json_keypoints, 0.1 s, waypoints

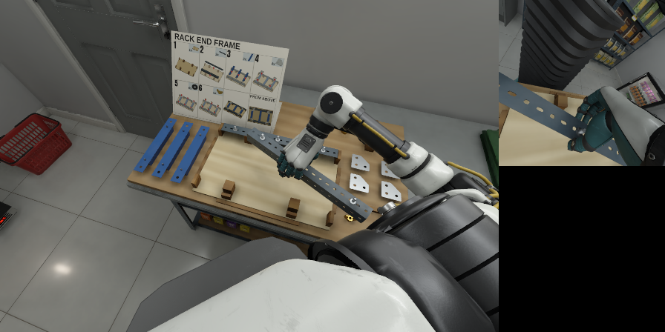R 294 -309 138, 0 0 -100, -33 95 0, 30, tips 13 1 125, 21 45 118, 4 47 115, -13 74 122, -27 76 109. Base. Head -26 57. Camera 54 -36 709, 48 -23 -84, -44 -90 0
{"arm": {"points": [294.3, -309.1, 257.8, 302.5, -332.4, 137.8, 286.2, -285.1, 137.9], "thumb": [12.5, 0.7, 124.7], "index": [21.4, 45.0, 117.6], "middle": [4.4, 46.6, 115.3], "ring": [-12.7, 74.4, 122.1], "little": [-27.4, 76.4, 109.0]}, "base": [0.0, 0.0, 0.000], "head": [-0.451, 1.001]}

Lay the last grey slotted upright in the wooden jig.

{"arm": {"points": [295.6, -309.6, 258.4, 301.3, -324.6, 138.3, 290.3, -292.2, 138.6], "thumb": [13.1, 26.6, 124.4], "index": [18.5, 32.9, 109.0], "middle": [6.3, 35.2, 105.8], "ring": [-12.9, 75.2, 122.3], "little": [-27.3, 76.5, 108.9]}, "base": [-5.2, -1.0, 0.021], "head": [-0.451, 0.997]}
